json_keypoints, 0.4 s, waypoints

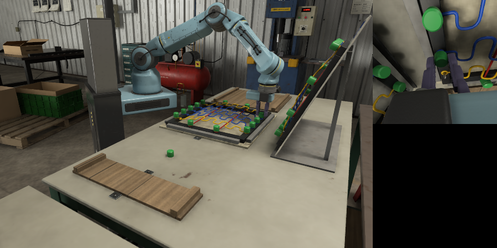R 375 -531 44, 0 0 -100, -51 86 0, 21. Base. Camera -365 -1263 375, 43 83 -36, 89 -46 0
{"arm": {"points": [374.7, -530.6, 163.8, 385.0, -548.2, 43.8, 364.1, -513.1, 43.8]}, "base": [0.0, 0.0, 0.000]}

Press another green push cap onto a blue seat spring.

{"arm": {"points": [375.1, -530.3, 154.3, 380.1, -538.9, 34.3, 369.9, -521.7, 34.3]}}
